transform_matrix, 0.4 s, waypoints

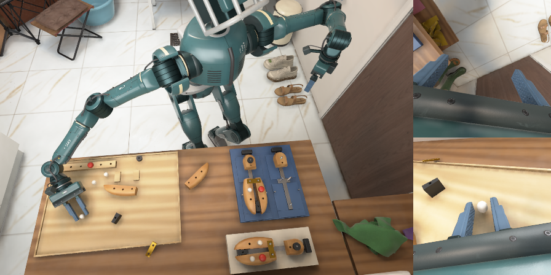R 283 -756 790, 90 5 -43, 6 -100 0, 29. L 318 322 981, -1 0 -100, -39 92 0, 110. Base. Camera 666 -434 1756, -39 25 -89, 51 86 2
right matrix: 0.429 0.061 0.901 0.283 0.029 -0.998 0.053 -0.756 0.903 0.003 -0.430 0.790; gripper: 0.029
left matrix: -0.921 -0.390 -0.007 0.318 -0.390 0.921 -0.002 0.322 0.007 0.001 -1.000 0.981; gripper: 0.110
base: 0.000 0.000 0.000

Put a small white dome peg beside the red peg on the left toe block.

right matrix: 0.493 0.089 0.865 0.282 0.087 -0.995 0.052 -0.756 0.866 0.049 -0.498 0.793
